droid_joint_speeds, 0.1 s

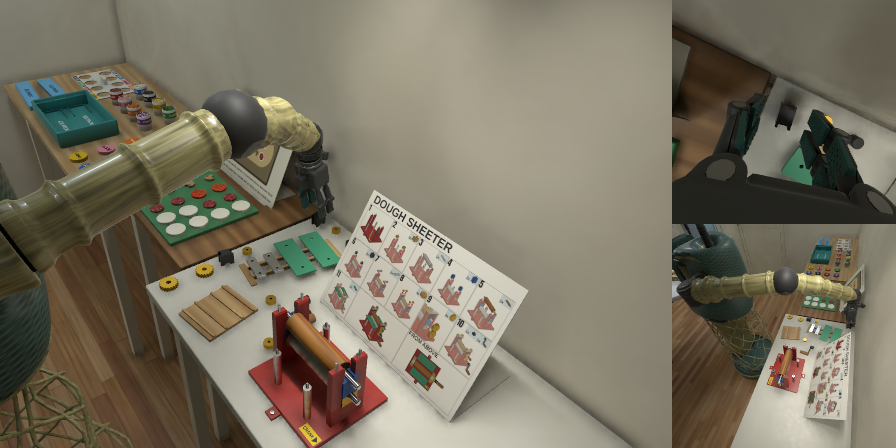R joints 104 -17 42 57 -52 -50 37, 865 296 65, 18 7 -98, 36 -93 0, 58. Torso joints 716. Base. Camera 342 -882 913, 36 73 -58, 91 -42 3

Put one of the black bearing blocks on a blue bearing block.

[-0.03, 0.00, -0.01, -0.03, 0.00, 0.00, -0.02, 0.62, 0.000, 0.000, 0.000, 0.00]
